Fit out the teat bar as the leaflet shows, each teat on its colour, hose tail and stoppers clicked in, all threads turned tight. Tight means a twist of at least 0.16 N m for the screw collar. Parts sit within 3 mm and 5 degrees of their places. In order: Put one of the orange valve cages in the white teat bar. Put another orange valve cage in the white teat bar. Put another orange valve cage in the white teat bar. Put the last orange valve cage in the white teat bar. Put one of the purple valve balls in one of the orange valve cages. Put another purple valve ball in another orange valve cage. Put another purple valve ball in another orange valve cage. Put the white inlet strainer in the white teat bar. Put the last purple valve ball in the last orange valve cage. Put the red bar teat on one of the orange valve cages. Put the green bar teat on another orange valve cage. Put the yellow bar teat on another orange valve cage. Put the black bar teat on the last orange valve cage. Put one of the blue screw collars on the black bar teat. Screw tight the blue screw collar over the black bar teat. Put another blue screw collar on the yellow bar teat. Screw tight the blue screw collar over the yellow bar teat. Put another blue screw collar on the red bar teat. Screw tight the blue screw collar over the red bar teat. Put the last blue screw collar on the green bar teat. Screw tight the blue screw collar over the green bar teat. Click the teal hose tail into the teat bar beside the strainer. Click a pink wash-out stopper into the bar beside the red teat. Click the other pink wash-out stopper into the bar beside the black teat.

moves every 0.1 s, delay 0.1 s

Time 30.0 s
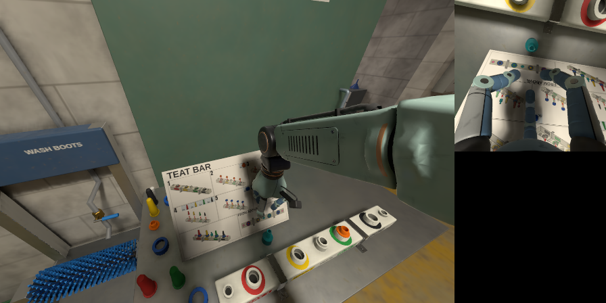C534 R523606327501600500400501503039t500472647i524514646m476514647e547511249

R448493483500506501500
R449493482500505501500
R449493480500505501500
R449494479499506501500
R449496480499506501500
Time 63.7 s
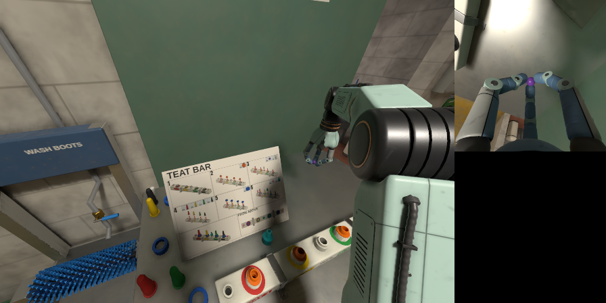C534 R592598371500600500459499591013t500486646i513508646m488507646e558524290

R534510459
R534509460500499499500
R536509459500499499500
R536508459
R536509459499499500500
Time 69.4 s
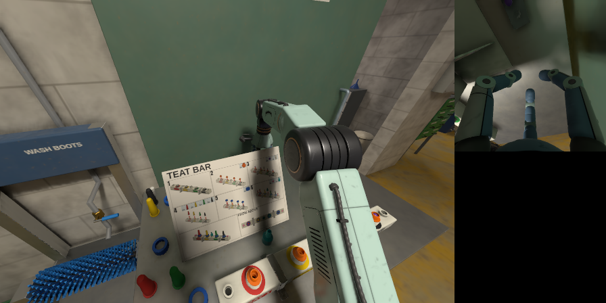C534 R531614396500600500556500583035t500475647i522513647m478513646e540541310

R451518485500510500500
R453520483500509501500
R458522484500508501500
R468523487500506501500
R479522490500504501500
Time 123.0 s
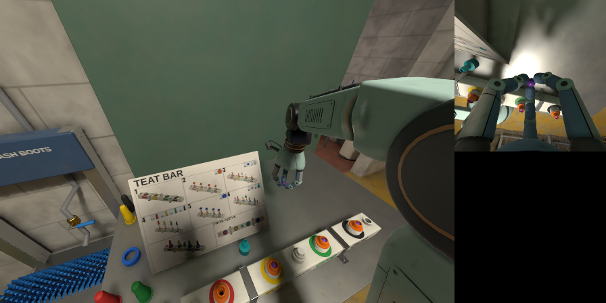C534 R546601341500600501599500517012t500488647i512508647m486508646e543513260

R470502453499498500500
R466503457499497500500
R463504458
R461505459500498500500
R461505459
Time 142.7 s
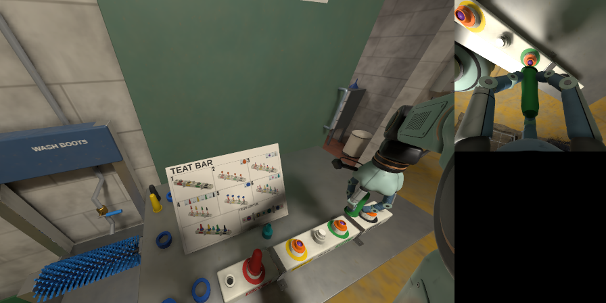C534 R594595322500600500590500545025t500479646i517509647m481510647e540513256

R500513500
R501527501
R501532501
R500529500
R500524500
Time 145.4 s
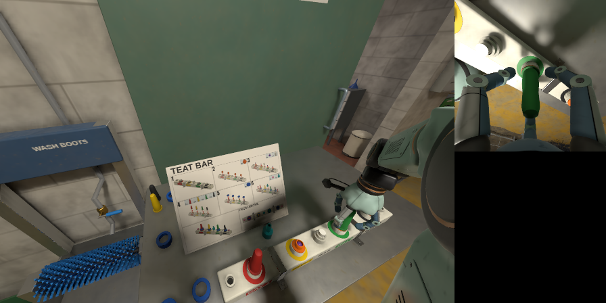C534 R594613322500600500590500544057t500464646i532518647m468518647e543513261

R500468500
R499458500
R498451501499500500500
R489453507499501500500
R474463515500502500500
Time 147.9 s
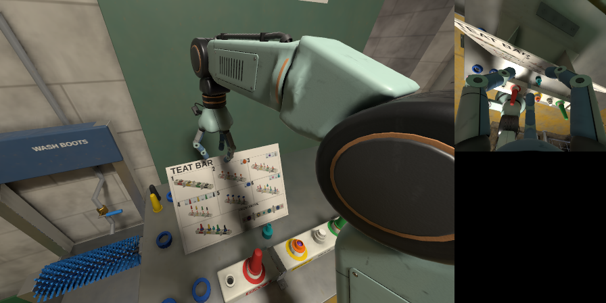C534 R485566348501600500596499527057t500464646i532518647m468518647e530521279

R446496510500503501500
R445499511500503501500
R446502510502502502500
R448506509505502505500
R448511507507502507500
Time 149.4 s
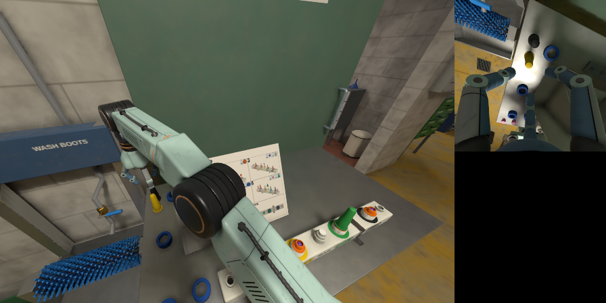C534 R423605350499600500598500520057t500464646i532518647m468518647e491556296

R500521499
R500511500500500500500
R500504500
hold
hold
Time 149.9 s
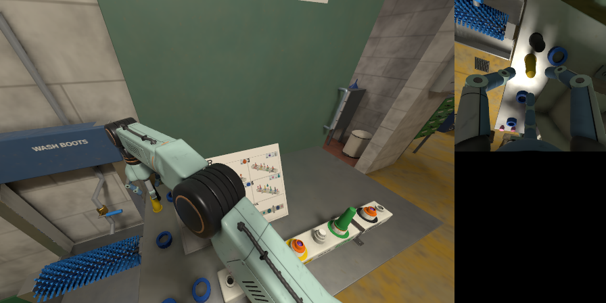C534 R423614350500600500598500520057t500464646i532518647m468518647e491555296

R500509501t500505500i495497500m505497500
R500520502
R500526501t500505500i495497500m505497500
R499527500t500505500i495497500m505497500
R500528500t500505500i495497500m505497500
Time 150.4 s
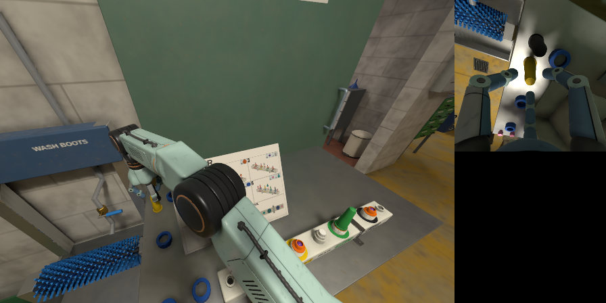C534 R423623350500600500598500520044t500470646i526515647m474515647e491556297

R500528500t500505500i495497500m505497500
R500523500t500505500i495497500m505497500
R500516500t500505500i495497500m505497500
R500508500t500505500i495497500m505497500
Rt500505500i495497500m505497500
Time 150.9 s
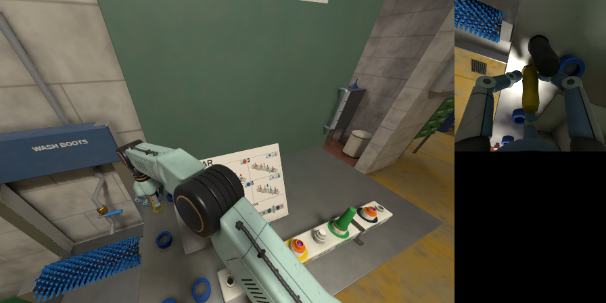C534 R423634350500600500598500520029t500478646i519511647m481511647e491558298

Rt500505500i499499499m501500499
Rt500502499i496498498m504498498
hold
Rm504497498
R500498500
R500490500
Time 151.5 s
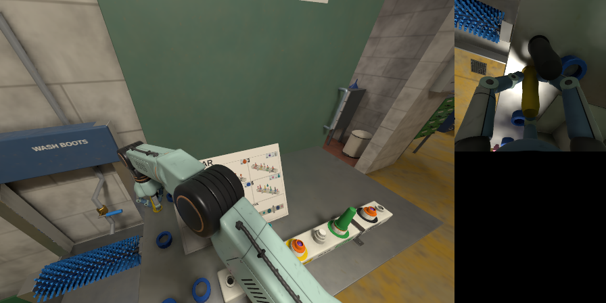C534 R423634350500600500598500520026t500479647i518510647m482510647e491557298

R500478500
R500466498
R501457495
R505454484
R510456474
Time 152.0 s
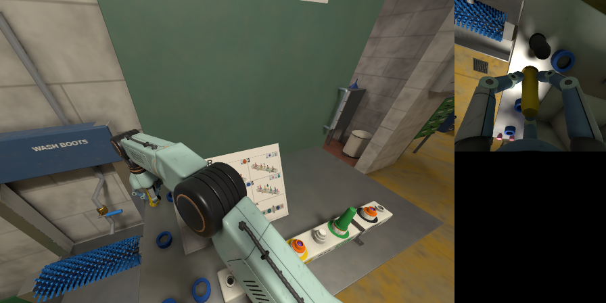C534 R423616347500600500598500520025t500479647i518510647m482510646e493551294

R514461465500499500500
R516465461
R519469460
R522472459m503499499
R526475460
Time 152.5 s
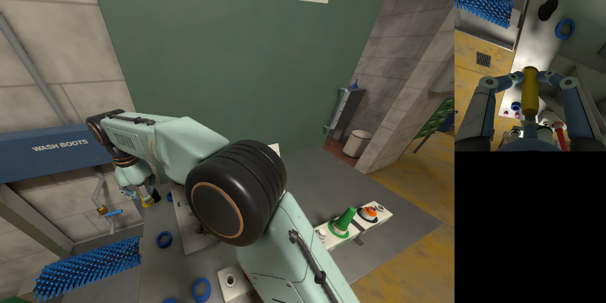C534 R432599329500600501598500521025t500479647i518510647m482510646e507531281

R531477462499499499500
R537482467
R543486473
R548491480
R551496487
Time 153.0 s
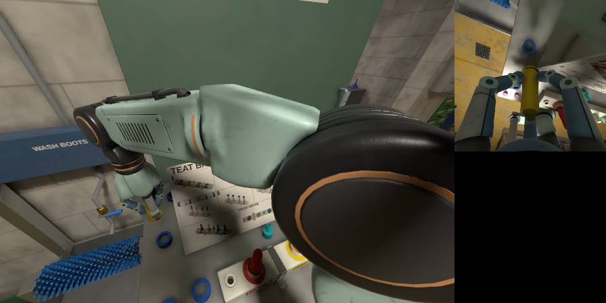C534 R451588311500600500598500521025t500479646i518510647m482510646e530517268

R553500494
R553502498
R553504499500501500500
R555505499
R554504499
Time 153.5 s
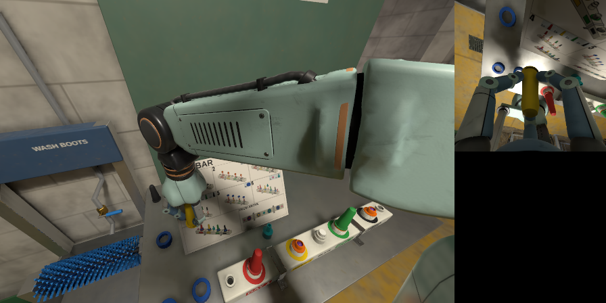C534 R483590309499600500598501521025t500479646i518510647m482510646e550512254

R552503498
R553503497
R553503496
R554502496t500502499m502498500
R554501496
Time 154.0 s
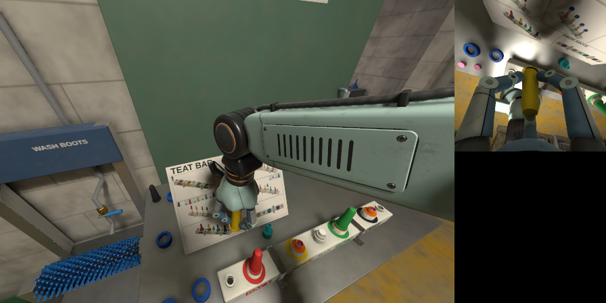C534 R509591307498600500598501521025t500479646i518510647m482510647e559512235

R554500497
R554500498499501498500
R554502498
R553505499
R544509499
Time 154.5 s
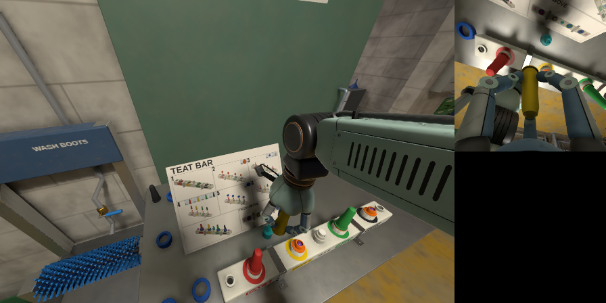C534 R539592306499600500598501520025t500479646i517510647m482510647e544514221

R535513500
R522514501
R509512501
R503507500
hold
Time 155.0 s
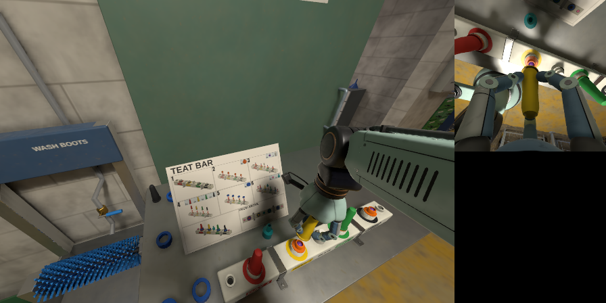C534 R552599306500600499598500520025t500479646i517510647m482510647e538514223

hold
hold
Rm503498498
R500502501
R501511501
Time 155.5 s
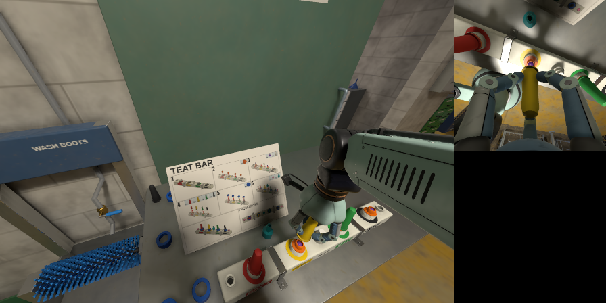C534 R552600306500600500598500520025t500479646i517510647m482510647e538514223

R501520501
R500523500
R500522500
R500519500
R500515500
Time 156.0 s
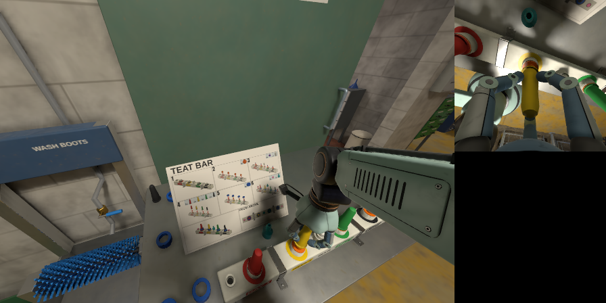C534 R552611306500600499598500520025t500479646i517510647m482510647e539513228

R500511500
R500508500501500500500
R500504500
hold
hold
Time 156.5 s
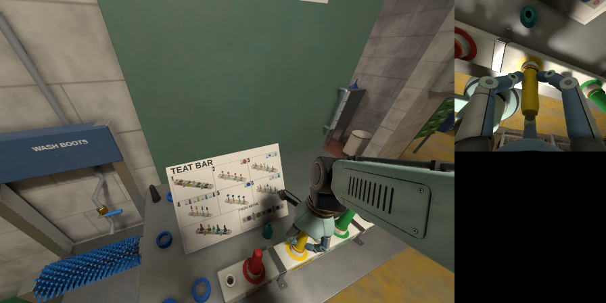C534 R552614306500600500598500520025t500479646i517510647m482510647e539512229

hold
hold
hold
hold
hold
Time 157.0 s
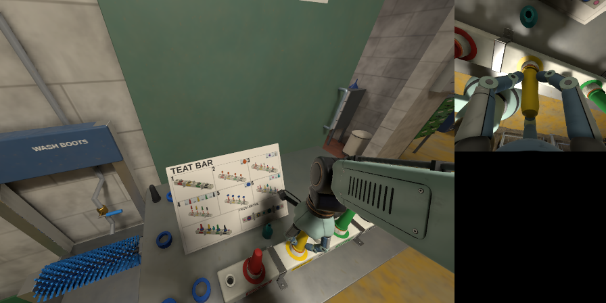C534 R552614306500600500598500520025t500479646i517510647m482510647e539512229

hold
hold
hold
hold
hold
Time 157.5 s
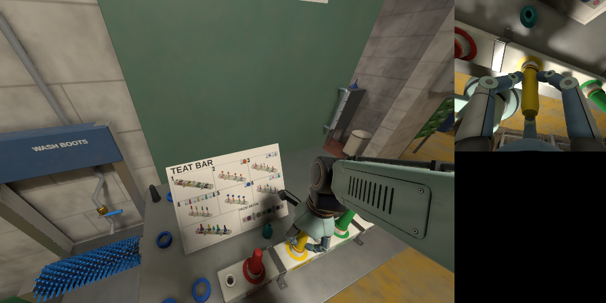C534 R552614306500600500598500520025t500479646i517510647m482510647e539512229

hold
hold
hold
hold
hold
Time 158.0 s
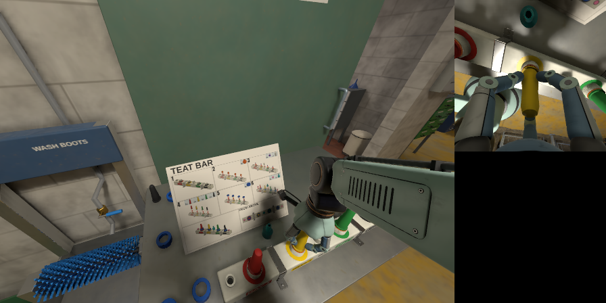C534 R552614306500600500598500520025t500479646i517510647m482510647e539512229

hold
hold
hold
hold
Ri498498499m503499499
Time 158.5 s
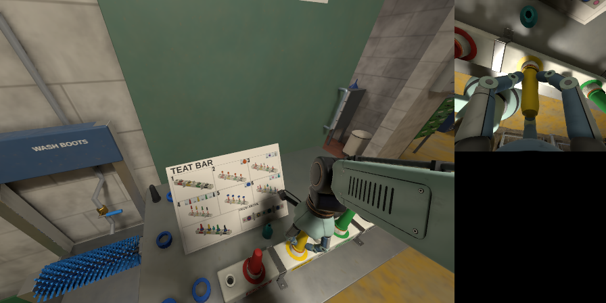C534 R552614306500600500598500520025t500479646i517510647m482510647e539512229

hold
hold
hold
hold
hold
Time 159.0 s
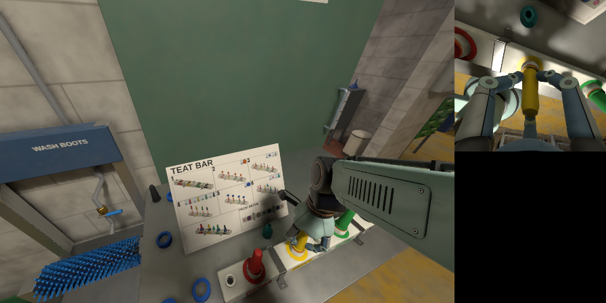C534 R552614306500600500598500520025t500479646i518509647m482510647e539512229

hold
Rt500501500i499499500m501499500
R500501500t500501500i499500500m501500500
Rt500498500i502501500m498501500
Rt500496500i503502500m497502500
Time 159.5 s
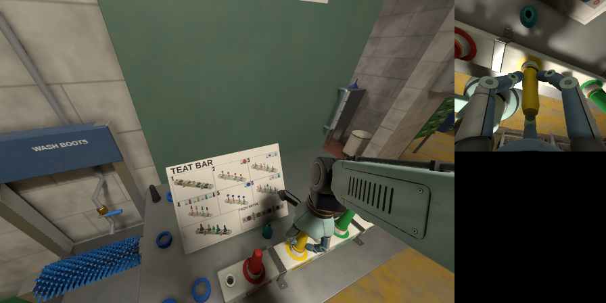C534 R552614306500600500598500520027t500479647i518510647m481511647e539512229

Rt500490500i509505500m492505500
Rt500487500i512508500m488507500
hold
hold
Rt500498500
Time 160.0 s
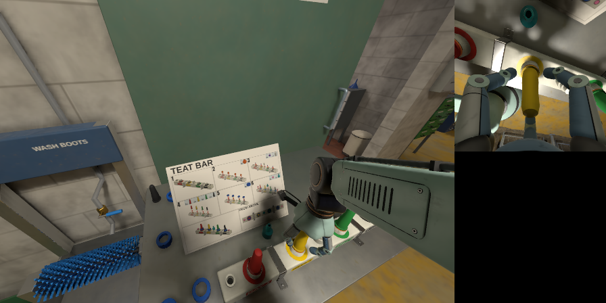C534 R552614306500600500598500520055t500465647i531518647m469518647e539512229

hold
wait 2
R500497500
R500490500
R500480500
R500470500
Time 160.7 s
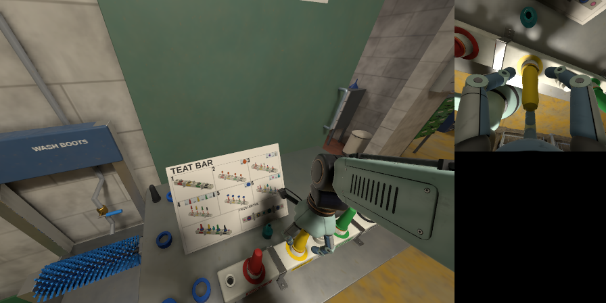C534 R552610306500600500598500520057t500464647i531518647m468518647e539513227

R499460500
R497453500
R486456500
R468471501499499500500
R454485502
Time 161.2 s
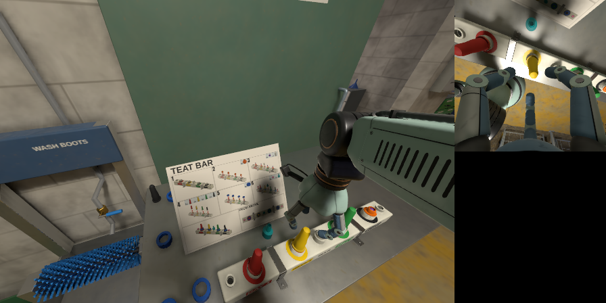C534 R545589306500600500598499520057t500464647i531518647m468518647e542514220

R448495503
R447501503500499501500
R446503503
R445503503500499501500
R445503504500499501500
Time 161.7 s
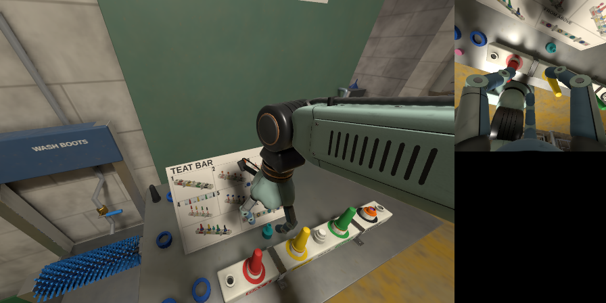C534 R516588307501600500598499522057t500464647i531518647m468518647e559512233

R446503504500499501500
R444503503500499502500
R445502503500498502500
R446501504
R445501504
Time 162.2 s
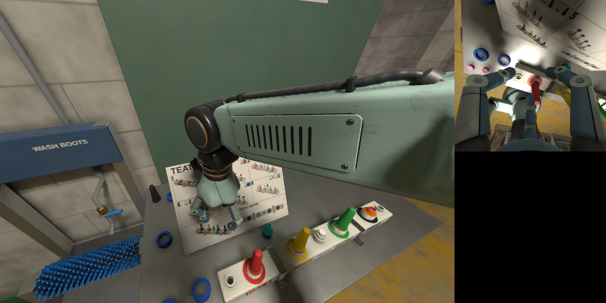C534 R485588309501600500597499524057t500464647i531518647m468518647e552511252

R445501503500499501500
R444502502
R445503502
R446504505
R446505508
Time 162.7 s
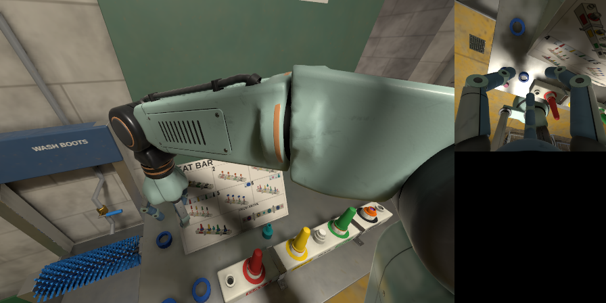C534 R458589310501600500597499525057t500464647i531518647m468518647e533516267

R449507513
R451509520
R458511529
R467514538500501501500
R476515544500502501500
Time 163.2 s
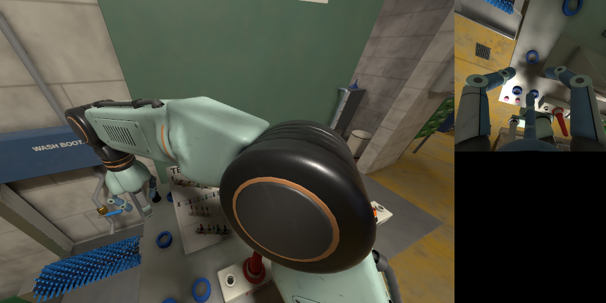C534 R434594323500600500597500525057t500464647i531518647m468518647e509529279

R484516548500502500500
R489517550501502500500
R493519550501502501500
R496519546
R499519539500501500500
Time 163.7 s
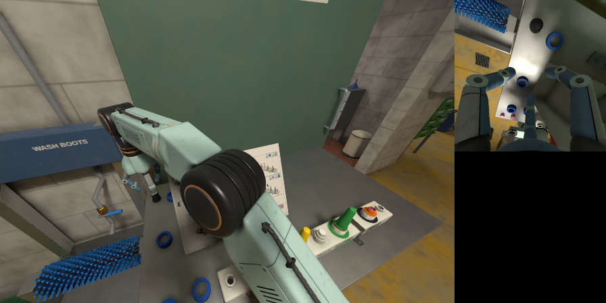C534 R428603349500600499598500521057t500464647i531518647m468518647e495549295

R500517528501501500500
R500514517501501500500
R500509508
R500504503
hold
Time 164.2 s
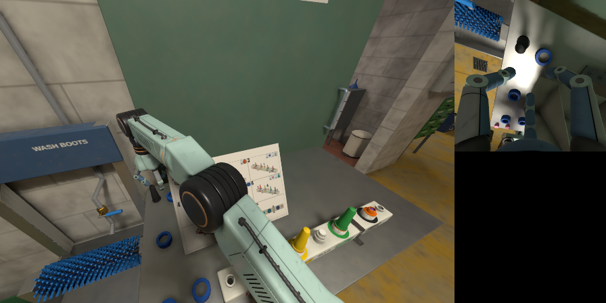C534 R428609357500600500598500520057t500464647i531518647m468518647e492558300

hold
hold
B505504500
B513512500
R498502501 B519519500
B521521500
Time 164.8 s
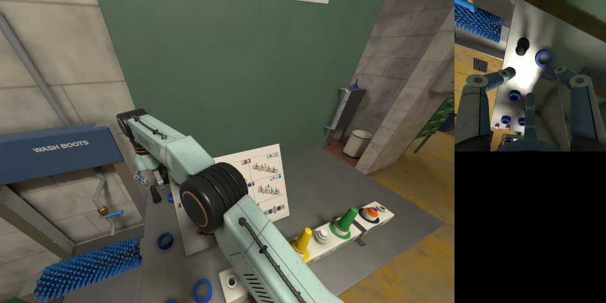C534 R428609357500600500598500520057t500464647i531518647m468518647e492558300

B518518500
B509509500
hold
hold
hold
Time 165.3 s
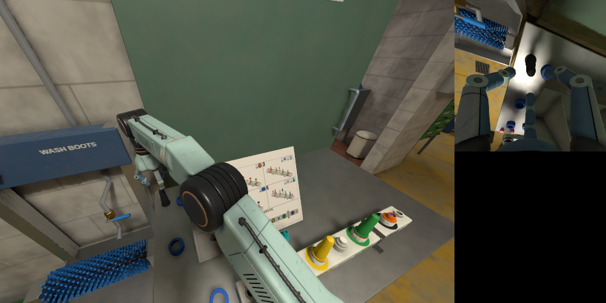C534 R428609358500600500598500520057t500464647i531518647m468518647e492558300

hold
hold
hold
R500509500t500505500i495497500m505497500
R500519499
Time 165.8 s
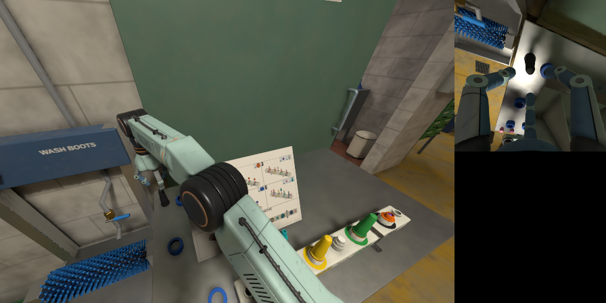C534 R428610358500600500598500520056t500464647i531518647m469518647e493558300

R500524500t500505500i495497500m505497500
R500525500t500505500i495497500m505497500
R500527500t500505500i495497500m505497500
R500526500t500505500i495497500m505497500
R500526500t500505500i495497500m505497500
